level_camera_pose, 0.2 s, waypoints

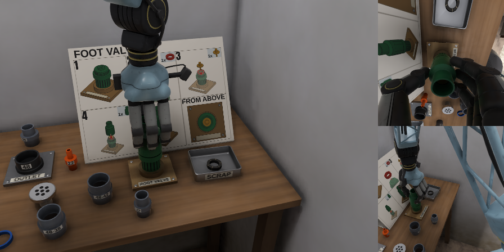R -93 423 616, -1 100 0, 26 0 -97, 52, tips 0 -35 176, 30 27 176, 0 40 179, -30 27 177. Camera 548, 0 55 84, 100 0 0
R477606404499600500526500403052t500500500i500500500m500500500r500500500

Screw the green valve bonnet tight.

R477606404499600500484500401037t500513497i500499500m500487498r500499499
